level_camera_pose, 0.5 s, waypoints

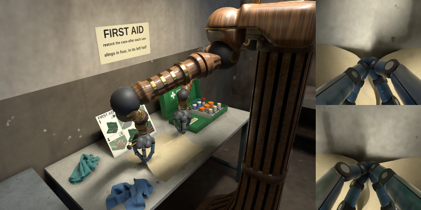R 141 806 1368, -1 100 0, 8 0 -100, 1, tips 0 -10 180, 9 -1 183, 2 10 181, -11 -1 180. L -118 805 1060, 0 100 1, -100 1 -8, 1, tips 0 9 181, 8 -1 183, 0 -11 180, -11 1 180. Base. Camera 1678, -2 40 92, 100 5 0
R535702592499600500508500400001t500500500i500500500m500500500r500500500 L470701515500600501400501492001t500500500i500500500m500500500r500500500 B500500500

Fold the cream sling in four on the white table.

R535700592500600500508500400000t500525483i458501470m498463471r537501472 L470700515501600501400501492000t500472481i457502470m500536473r537499473
